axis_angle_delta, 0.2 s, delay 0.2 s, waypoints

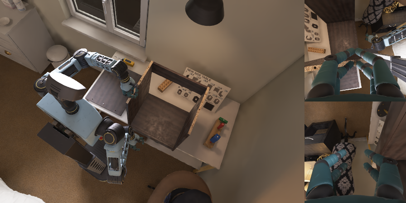R 181 -334 935, 0 -50 -87, 100 0 0, 40, tips 19 -28 131, 19 28 131, -19 28 131, -19 -28 131. L 345 -170 1348, -2 -41 -91, -100 4 1, 0, tips 19 6 130, 19 -8 131, -19 -10 131, -19 10 131. Base. Camera -85 -476 2448, 38 15 -91, 54 -84 8

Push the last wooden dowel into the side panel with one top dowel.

right position: 0.0 0.0 0.0; rotation: -1.00 0.02 -0.04 0.1; gripper: 4.0; thumb: 0.0 0.0 0.0; index: 0.0 0.0 0.0; middle: 0.0 0.1 0.0; ring: 0.0 -0.1 0.0
left position: 0.1 0.0 0.0; gripper: 1.1; thumb: 0.0 0.8 0.1; index: 0.0 -0.6 0.1; middle: 0.0 -0.4 0.0; ring: 0.0 0.4 0.0
base: 0.0 -0.1 0.0
